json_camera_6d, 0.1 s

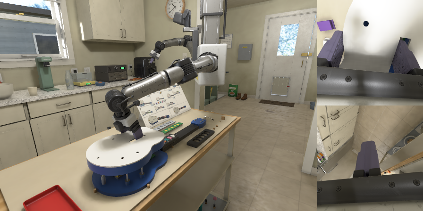R -72 -425 1691, -50 82 28, 86 50 6, 0. L -117 122 754, 27 81 52, 76 16 -63, 83. Base. Camera 436, -3 -96 -27
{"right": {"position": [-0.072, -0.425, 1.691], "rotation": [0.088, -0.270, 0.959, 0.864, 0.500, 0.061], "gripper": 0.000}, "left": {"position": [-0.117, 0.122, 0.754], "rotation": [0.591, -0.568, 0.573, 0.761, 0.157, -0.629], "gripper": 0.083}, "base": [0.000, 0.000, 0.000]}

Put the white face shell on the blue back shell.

{"right": {"position": [-0.072, -0.425, 1.691], "rotation": [0.088, -0.269, 0.959, 0.864, 0.500, 0.061], "gripper": 0.000}, "left": {"position": [-0.118, 0.121, 0.753], "rotation": [0.591, -0.561, 0.579, 0.761, 0.152, -0.630], "gripper": 0.073}, "base": [0.000, 0.000, 0.000]}
